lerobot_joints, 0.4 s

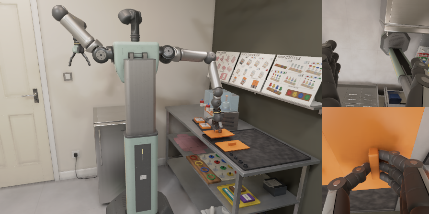R joints -29 90 -90 94 30 -14 87, -80 -632 73, 1 -17 -99, 100 2 0, 10, tips 0 -15 144, 23 13 146, 0 12 146, -23 12 146. L joints 0 137 9 121 -68 43 -137, 391 398 565, 0 0 -100, 0 -100 0, 126, tips 0 76 145, 23 -74 147, 0 -74 147, -23 -74 147. Torso joints 937. Base. Camera -1556 264 728, 93 -26 -27, -27 -96 1
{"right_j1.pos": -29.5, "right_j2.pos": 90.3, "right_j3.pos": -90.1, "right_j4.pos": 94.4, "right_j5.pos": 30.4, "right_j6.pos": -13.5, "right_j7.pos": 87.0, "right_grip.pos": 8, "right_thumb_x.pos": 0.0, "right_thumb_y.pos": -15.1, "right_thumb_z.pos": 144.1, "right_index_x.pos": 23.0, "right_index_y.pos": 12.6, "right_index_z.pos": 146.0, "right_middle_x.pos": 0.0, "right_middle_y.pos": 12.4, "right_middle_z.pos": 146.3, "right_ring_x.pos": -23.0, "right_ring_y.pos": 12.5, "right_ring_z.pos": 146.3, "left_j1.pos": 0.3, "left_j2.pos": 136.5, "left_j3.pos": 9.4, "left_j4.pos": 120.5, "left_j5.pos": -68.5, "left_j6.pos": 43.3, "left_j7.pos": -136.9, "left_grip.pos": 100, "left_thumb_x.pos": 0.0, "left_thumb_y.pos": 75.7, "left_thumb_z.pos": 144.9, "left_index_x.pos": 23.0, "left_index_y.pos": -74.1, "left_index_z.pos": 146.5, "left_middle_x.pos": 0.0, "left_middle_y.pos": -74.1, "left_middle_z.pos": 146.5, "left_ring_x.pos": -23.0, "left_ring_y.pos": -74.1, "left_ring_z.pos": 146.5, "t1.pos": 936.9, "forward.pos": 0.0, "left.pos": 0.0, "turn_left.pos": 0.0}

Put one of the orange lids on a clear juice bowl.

{"right_j1.pos": -31.6, "right_j2.pos": 102.6, "right_j3.pos": -92.5, "right_j4.pos": 115.1, "right_j5.pos": 36.4, "right_j6.pos": -19.7, "right_j7.pos": 82.8, "right_grip.pos": 0, "right_thumb_x.pos": 0.0, "right_thumb_y.pos": 11.4, "right_thumb_z.pos": 129.5, "right_index_x.pos": 23.0, "right_index_y.pos": -1.2, "right_index_z.pos": 140.4, "right_middle_x.pos": 0.0, "right_middle_y.pos": -3.6, "right_middle_z.pos": 139.5, "right_ring_x.pos": -23.0, "right_ring_y.pos": -2.4, "right_ring_z.pos": 139.9, "left_j1.pos": 0.2, "left_j2.pos": 136.5, "left_j3.pos": 9.4, "left_j4.pos": 120.5, "left_j5.pos": -68.5, "left_j6.pos": 43.3, "left_j7.pos": -137.0, "left_grip.pos": 100, "left_thumb_x.pos": 0.0, "left_thumb_y.pos": 75.7, "left_thumb_z.pos": 144.9, "left_index_x.pos": 23.0, "left_index_y.pos": -74.1, "left_index_z.pos": 146.5, "left_middle_x.pos": 0.0, "left_middle_y.pos": -74.1, "left_middle_z.pos": 146.5, "left_ring_x.pos": -23.0, "left_ring_y.pos": -74.1, "left_ring_z.pos": 146.5, "t1.pos": 936.9, "forward.pos": 0.0, "left.pos": -0.1, "turn_left.pos": 0.0}
